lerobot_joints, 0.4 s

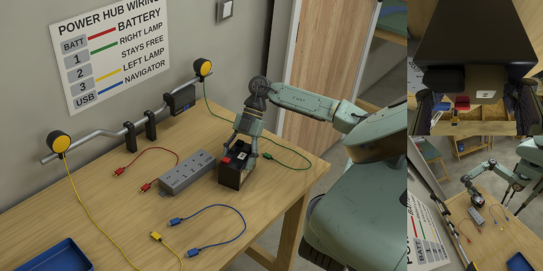R joints 83 104 -88 94 -36 92 89, 629 -152 921, -15 61 -78, -97 -24 0, 75. Torso joints 589. Camera 19 647 1823, 54 -57 -62, -73 -69 0
{"j1.pos": 82.5, "j2.pos": 104.4, "j3.pos": -88.3, "j4.pos": 93.7, "j5.pos": -36.4, "j6.pos": 92.2, "j7.pos": 88.7, "grip.pos": 62, "t1.pos": 589.4}

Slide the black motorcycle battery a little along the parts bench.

{"j1.pos": 83.9, "j2.pos": 104.5, "j3.pos": -88.1, "j4.pos": 93.6, "j5.pos": -36.4, "j6.pos": 93.4, "j7.pos": 87.8, "grip.pos": 55, "t1.pos": 589.5}
